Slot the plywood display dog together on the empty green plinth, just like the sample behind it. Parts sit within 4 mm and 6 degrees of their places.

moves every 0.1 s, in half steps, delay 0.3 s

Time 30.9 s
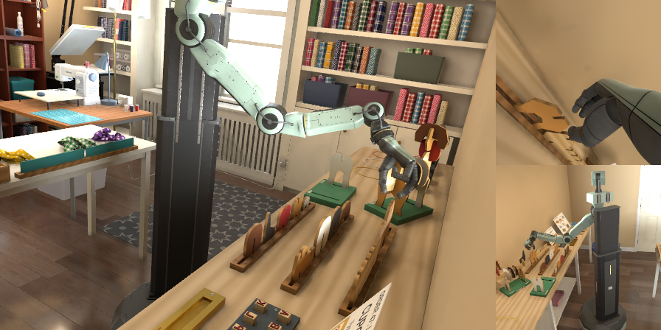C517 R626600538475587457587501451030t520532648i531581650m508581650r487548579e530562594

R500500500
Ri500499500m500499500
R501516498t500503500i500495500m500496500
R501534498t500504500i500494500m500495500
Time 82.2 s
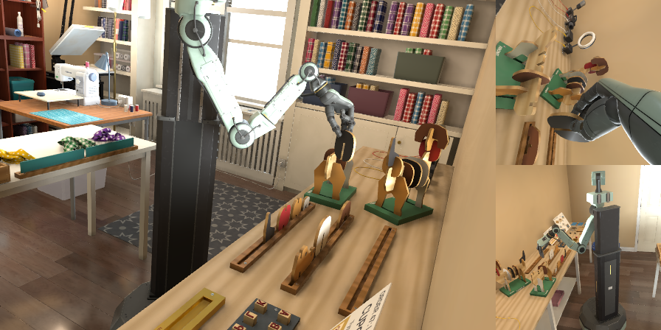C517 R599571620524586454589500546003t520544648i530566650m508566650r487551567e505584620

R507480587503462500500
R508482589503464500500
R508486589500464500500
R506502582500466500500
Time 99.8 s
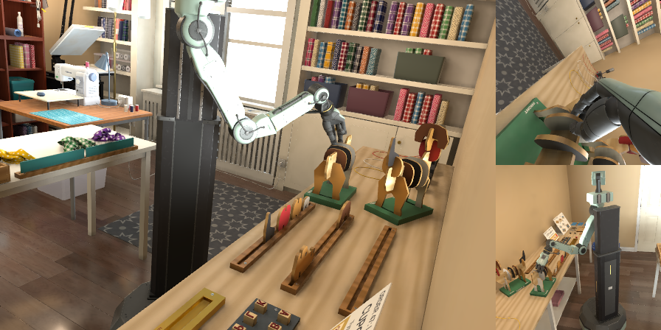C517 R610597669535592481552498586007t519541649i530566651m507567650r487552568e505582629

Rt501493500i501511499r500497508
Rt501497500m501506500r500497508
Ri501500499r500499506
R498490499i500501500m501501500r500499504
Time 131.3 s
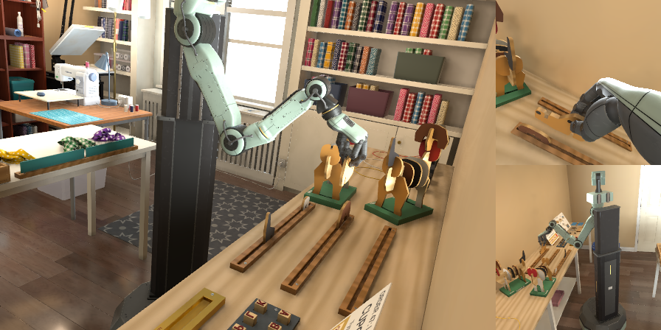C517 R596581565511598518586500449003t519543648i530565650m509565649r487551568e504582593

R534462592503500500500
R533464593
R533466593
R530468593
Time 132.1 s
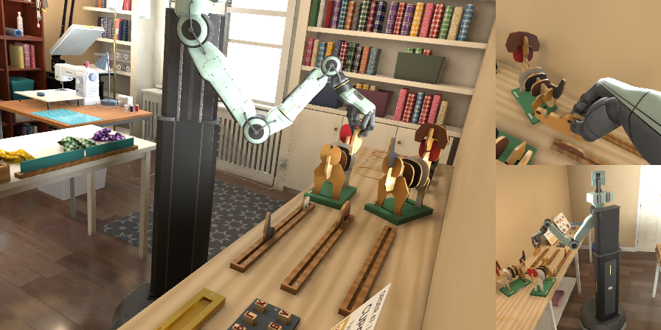C517 R611565606511598518586500449003t519543648i530565650m509565649r487551568e520573611

R523470598
R522472597
R522474597
R521474599
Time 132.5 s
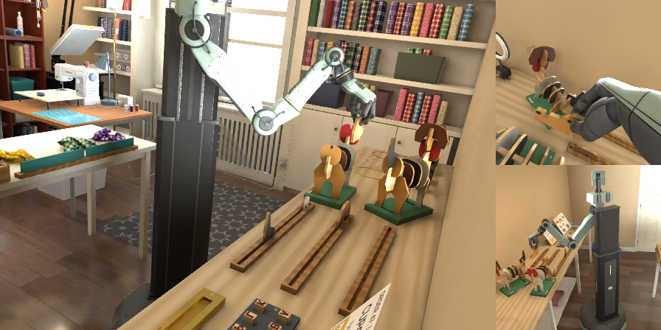C517 R616558627511598518586500449003t519543648i530565650m509565649r487551568e526567623

R521472599
R522472597501502498500
R521472599
R519472598
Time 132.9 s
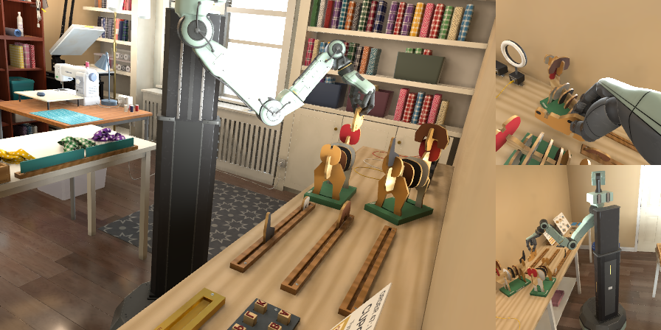C517 R621553649510598518586500449003t519543648i530565650m509565649r487551568e531559636

R520476596
R520492590
R517510578
R510528549
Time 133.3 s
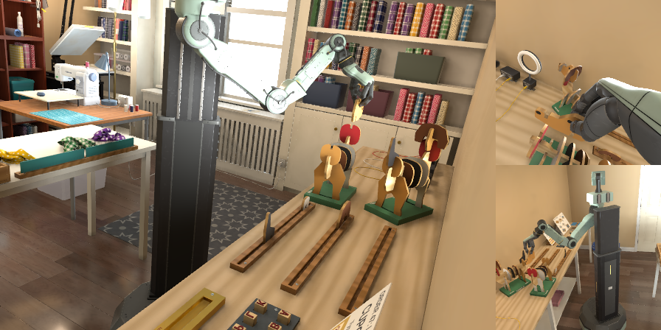C517 R626547671511598518586500448003t519543648i530565650m509565649r487551568e534548649

R503534518
R500526500
hold
hold
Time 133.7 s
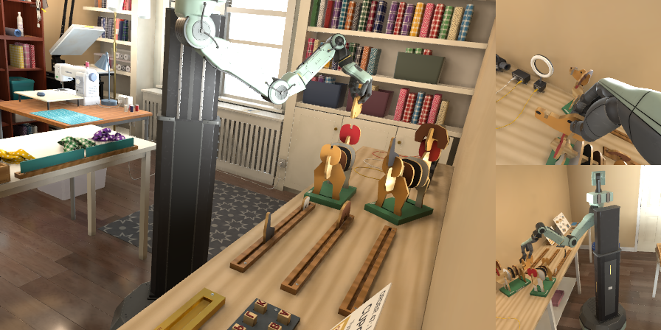C517 R629550685511598518586500448003t519543648i530565650m509565649r487551568e533546654

hold
R497504500500504497500
R498508499501506496500
R498516499
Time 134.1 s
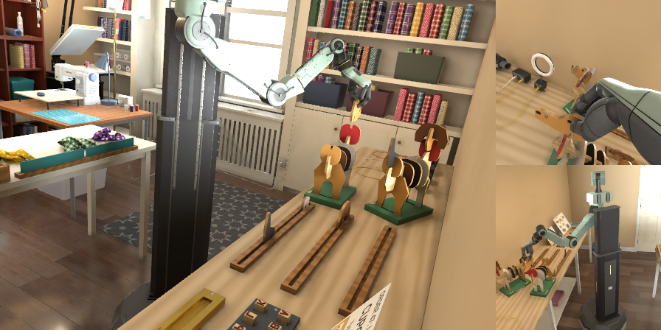C517 R629552685511598519586500448003t519543648i530565650m509565649r487551568e532547654

R498524499
R499524502
R500522500
R498524499
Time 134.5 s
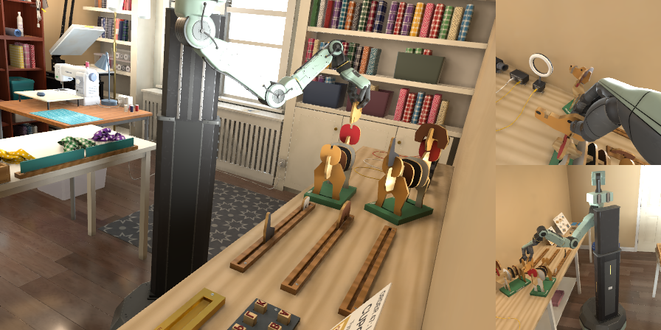C517 R629555685514597519584499446003t519543648i530565650m509565649r487551568e530550654

R498524499
R500522500
R500520500
R498520499
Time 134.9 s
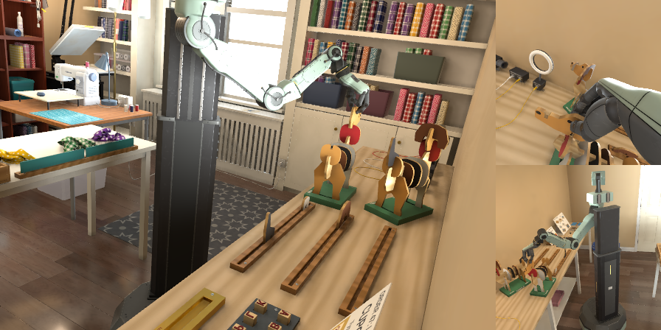C517 R629560685513597519584499446003t519543648i530565650m509565649r487551568e529552653

R498518499
R500518500
R500516500
Rt502525491i498488496r500501499
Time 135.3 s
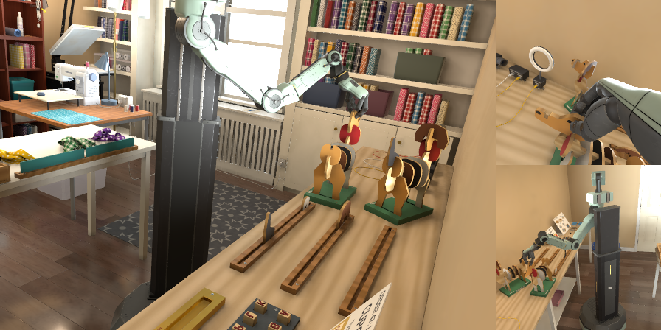C517 R629565685513597519584499446003t519543648i530565650m509565649r487551568e528555652

R498506499
hold
hold
R499504502t502519493i498491496m498491496
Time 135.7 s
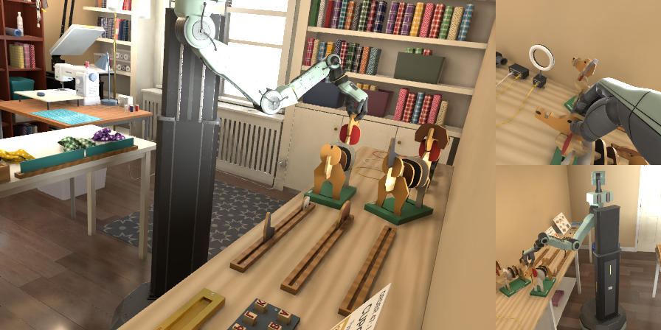C517 R629567685514597519584498446003t519543648i531565650m509565649r487551567e527555652

Rt500506498i499497499m499497499
R497502500t500499500i500501500m501500500
R497500500m501501500
Ri500501500
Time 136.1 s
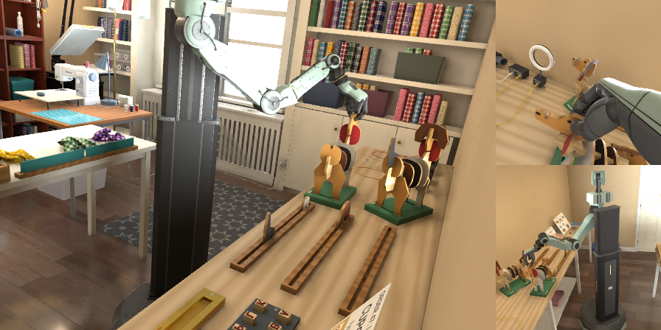C517 R629567685514597519584498446004t519542648i531565650m508566649r487552567e527555652

Rt500500499i500501500m500501500
Rt500498500i500503500m500503500
Rt500493500i500510500m500508500r500499504
Rt500491500i499512499m499511499r500497507
Rt500494500i500509499m499508500r500497509
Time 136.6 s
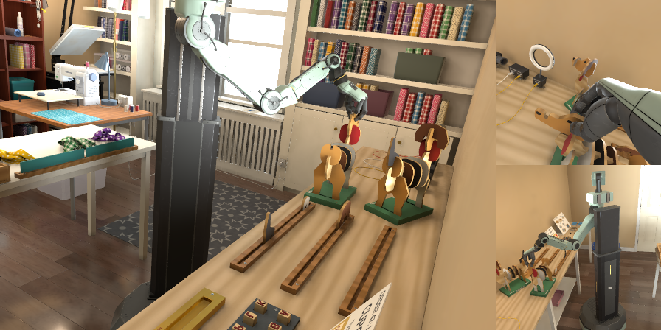C517 R628567685514597519584499446008t519540648i531567651m509568650r487552567e527555652

Rt500499500r500498508
hold
R500488500t500501500m500501500r500500503
R500466500r500500502
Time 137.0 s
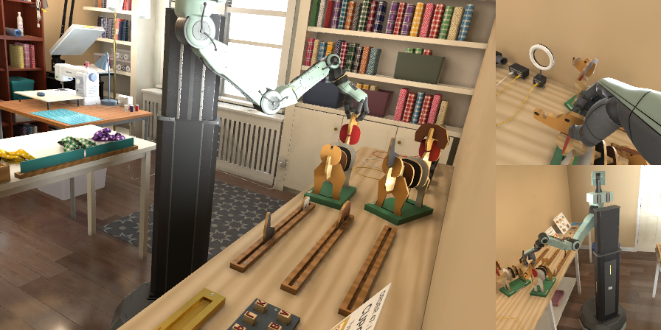C517 R628567685514597519584499446026t519533648i531578650m508578649r487549575e527555652

R498442493
R495426481
R491438460497500500500
R486472432496500502500
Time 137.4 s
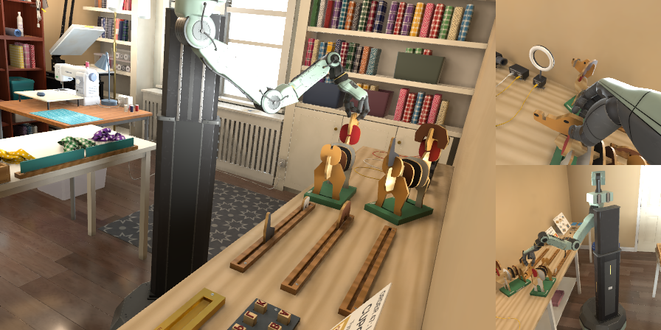C517 R628562685514597519584499446026t519534648i531578650m508579649r487548579e529553653

R479506411496500505500
R480526404496498505500
R480534404495498503500
R477538407495498503500
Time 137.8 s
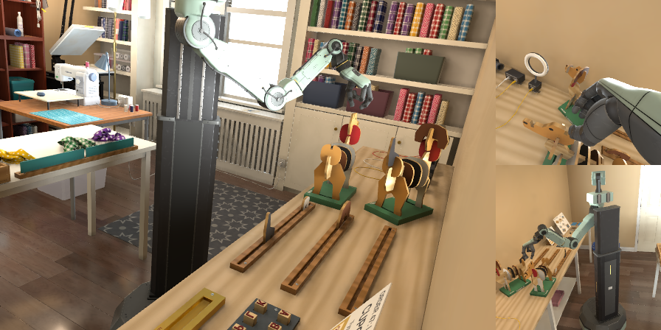C517 R626553674513598517584498446026t519534648i531578650m508579649r487548580e530554647

R479540408493500505500
R480544410493500505500
R479548411
R479550411495498503500
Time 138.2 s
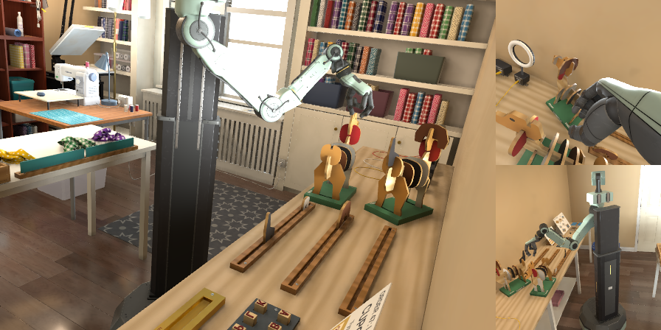C517 R621560653511598514585498447026t519534648i531578650m508579649r487548580e526564636

R481554415495498503500
R481558418496500505500
R481562421495500503500
R483564422495500503500
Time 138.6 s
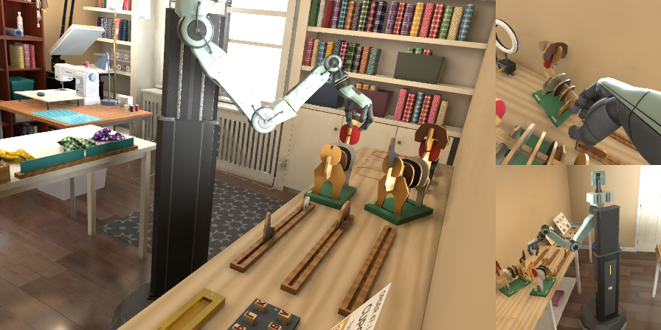C517 R617571633508599510586498448026t519534648i531578650m508579649r487548580e520573625

R483566425495500503500
R485568426495500503500
R484570428495498503500
R484572428496498502500
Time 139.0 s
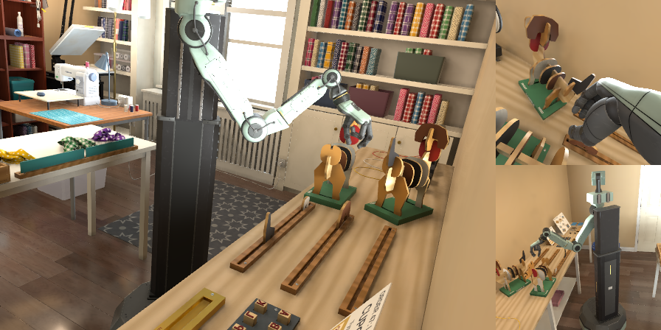C517 R613585615505600507586499449026t519534648i531578650m508579649r487548580e512580617

R484572428496500502500
R484570428495500503500
R484568431495500503500
R484568433496500502500
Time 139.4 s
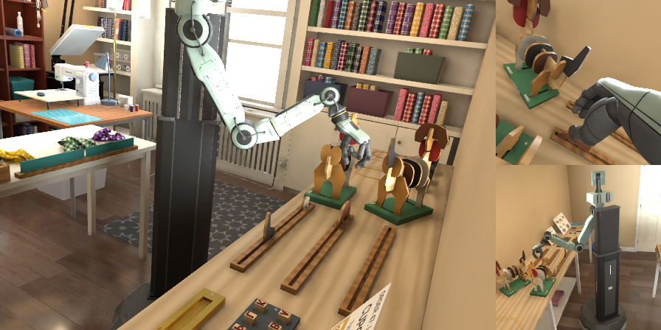C517 R610601599502600504586500450026t519534648i531578650m508579649r487548580e503585610

R487560446496500502500
R491550470
R496534489498500499500
R498516499
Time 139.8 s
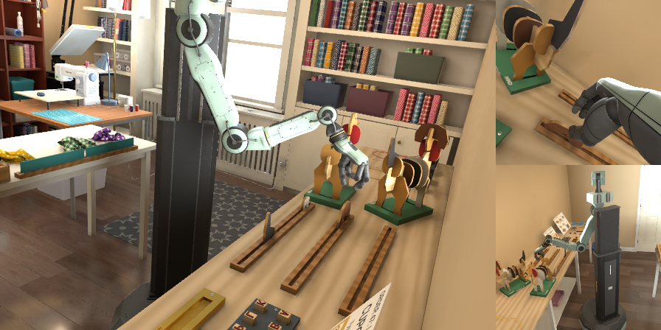C517 R606616584500600501587501450026t519534648i531578650m508579649r487548580e498588606

hold
hold
R501514498m500499500
R503530497t500504500i500496500m500496500
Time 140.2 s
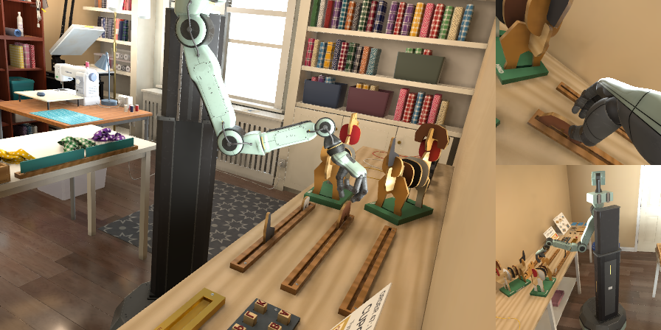C517 R606622581500600500587500450026t519534648i531578650m508579649r487548580e496588606

R501534498
R500528500m500496500
R499516502t500503500i500496500m500496500
Rt500503500i500496500m500496500
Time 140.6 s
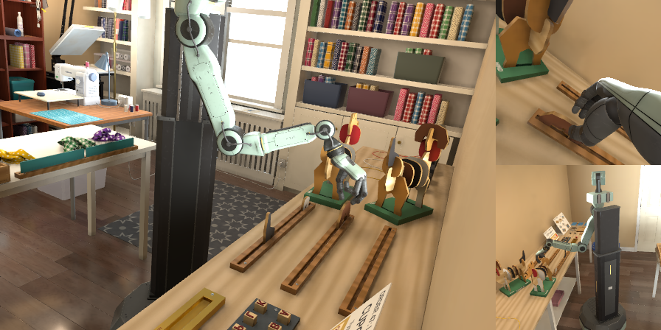C517 R606626581500600500587500450022t519535648i531577650m508577650r487548580e495589606

Rt500503500m500496500
Rt500503500i500496500m500496500
Rt500503500i500496500m500496500
Rt500503500i500496500m500495500
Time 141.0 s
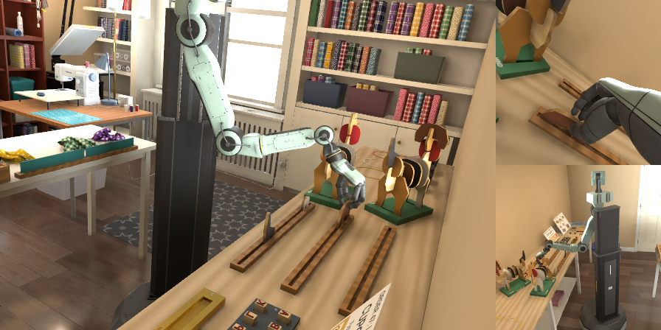C517 R606629581500600500587500450013t519539648i531572650m508572650r487548580e494589606

Rt500504500i499496500m500495500
Rt500499500i499495500m500501500
Rt500505499i499498500m500498499
Rt501515495i499495497m499494496r500501497
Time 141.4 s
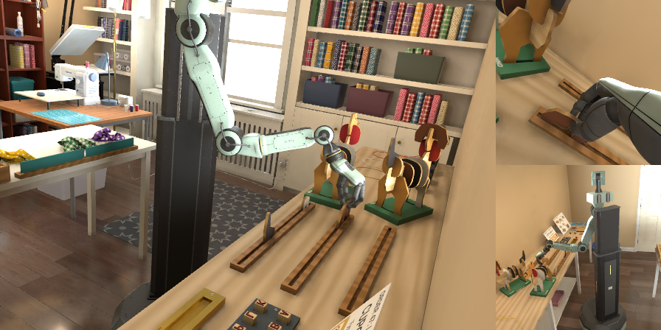C517 R606629581500600500587500450007t519542649i531568650m508567650r487548580e494589606

Rt503525491i498491496m499489495r500500496
Rt503525490i498489495m499489494
Rt503524491m499488495r500500497
Rr500500497
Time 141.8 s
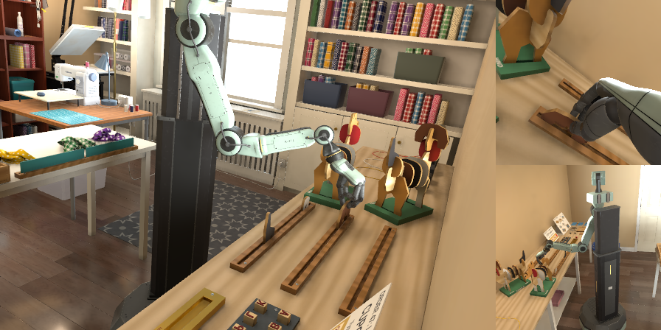C517 R606629581500600500587500450004t519543648i531567650m508567649r487549578e494589606

Rr500500497
Rr500501497
Rr500501497
R500496500
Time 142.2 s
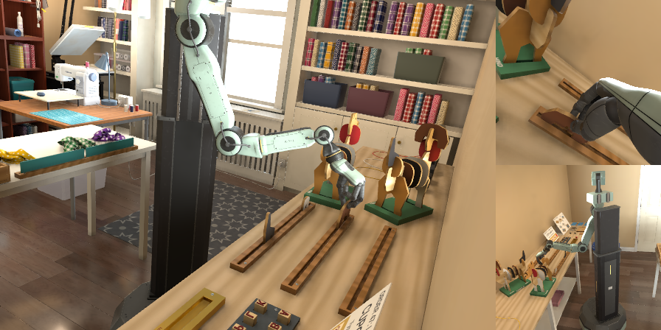C517 R606629581500600500587500450003t519544648i531566650m508566650r487549574e494589606

R500474500r500501497
R500448500
R500426500
R500412503500498500500r500501498
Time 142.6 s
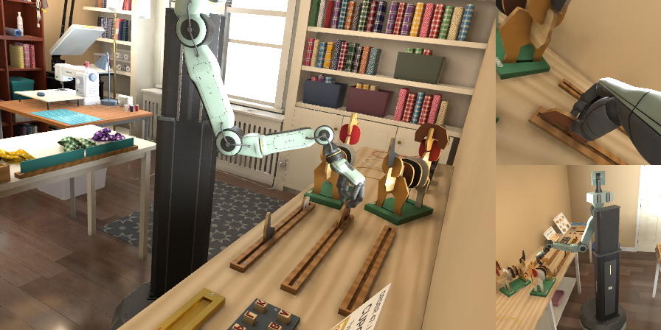C517 R606628581500600500587500450003t519544648i531566649m508566650r487550571e495589606

R502406510500494500500
R505408519500492503500
R508410535500486503500
R510414549500478503500
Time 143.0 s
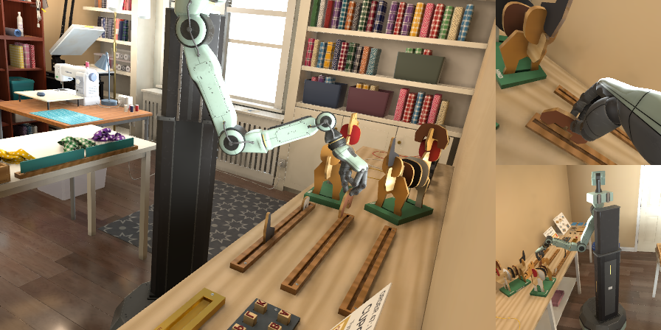C517 R606611581501600500587499451003t519544648i531566650m508566650r487551568e499587605

R514422563500470503500
R518430573500466503500
R517438581500464503500
R518442583500462503500
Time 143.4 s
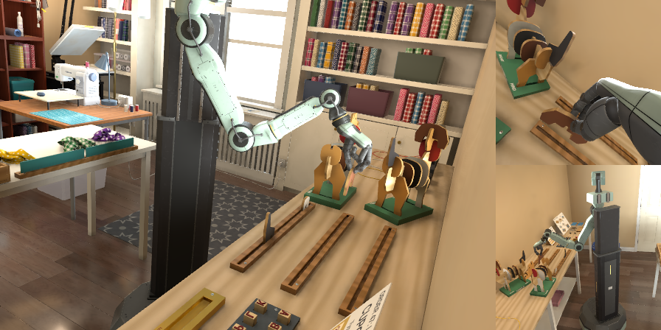C517 R608592590500600500593500463003t519544648i531566650m508566650r487551567e508582606

R519444582502462504500
R519444582502464504500
R519444582502464501500
R519446585502462501500
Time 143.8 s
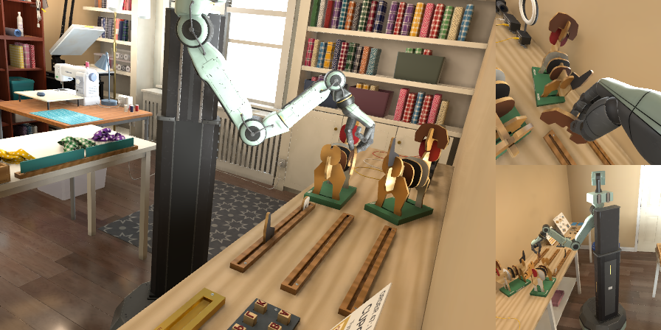C517 R611579608498600499600502490003t519544648i531566650m508566650r487551567e518575610

R518446586500462503500
R518448586500462503500
R518448586502462501500
R519450585500464503500
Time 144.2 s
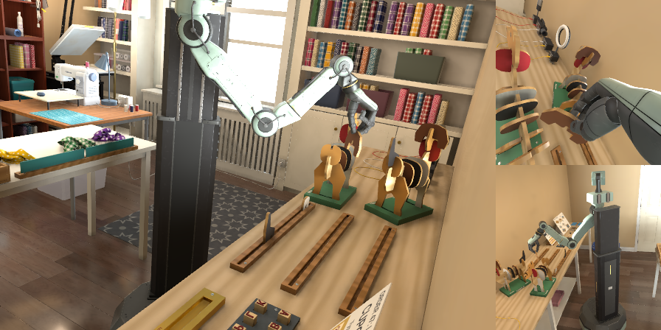C517 R615566626496600498598504519003t519544648i531566650m508566650r487551567e528566616

R519452585500464503500
R519452588502462501500
R518452589502462501500
R518452589499464502500
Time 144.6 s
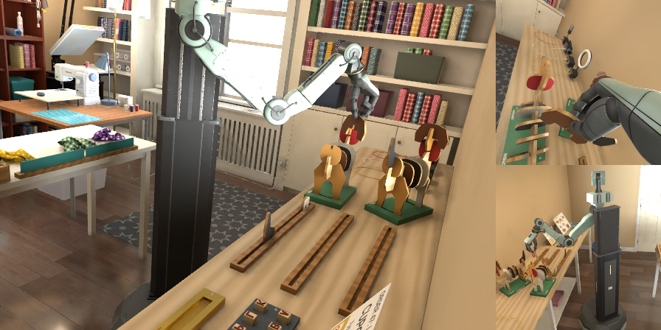C517 R619555645495600496589507546003t519544648i531566650m508566650r487551567e537554623

R518454589499464502500
R518458589500464500500
R518472583500464500500
R515490574500468500500
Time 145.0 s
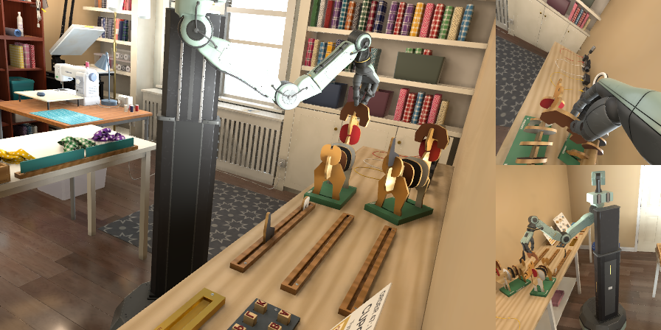C517 R623545665494600493572509569003t519544648i531566650m508566650r487551567e545538632

R511514547502480501500
R506532518501492498500
R502526501t502523491m499488494
hold
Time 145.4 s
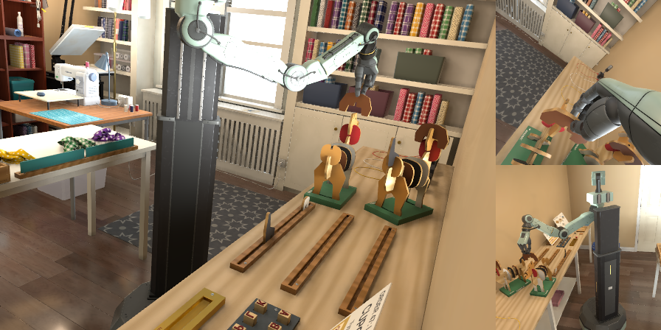C517 R627540682495599491552511585003t519544648i531566650m508566650r487551567e548525640

hold
hold
hold
hold
